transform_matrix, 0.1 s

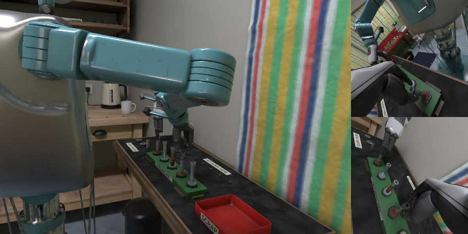R 431 -67 119, -1 -1 -100, 86 52 -1, 13, tips 15 27 125, 15 67 126, 6 43 74. L 431 159 118, 0 0 -100, 35 94 0, 13, tips 15 -27 125, 15 -67 126, 6 -44 74. Base. Camera 37 -815 422, 43 88 -21, 90 -43 4
right matrix: -0.517 0.856 -0.009 0.431 0.856 0.517 -0.007 -0.067 -0.001 -0.011 -1.000 0.119; gripper: 0.013; thumb: 0.015 0.027 0.125; index: 0.015 0.067 0.126; middle: 0.006 0.043 0.074
left matrix: -0.937 0.349 -0.001 0.431 0.349 0.937 -0.004 0.159 0.000 -0.004 -1.000 0.118; gripper: 0.013; thumb: 0.015 -0.027 0.125; index: 0.015 -0.067 0.126; middle: 0.006 -0.044 0.074
base: 0.000 0.000 0.000

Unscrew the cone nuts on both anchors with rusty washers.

right matrix: -0.072 0.997 -0.002 0.432 0.997 0.072 -0.004 -0.067 -0.004 -0.003 -1.000 0.120; middle: 0.006 0.043 0.073
left matrix: -0.670 0.742 -0.003 0.431 0.742 0.670 -0.003 0.159 0.000 -0.004 -1.000 0.118
